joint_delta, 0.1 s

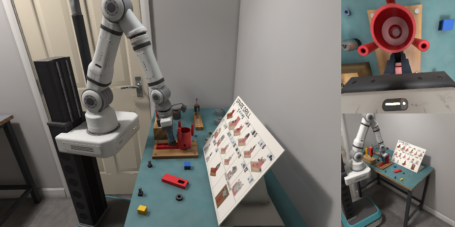R joints -2 19 144 16 9 -28, 406 24 69, 15 5 -99, 25 -97 -1, 13. Torso joints 535. Camera 667 -790 564, -28 88 -39, 96 28 -5

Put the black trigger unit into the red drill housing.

R498504500479495521494
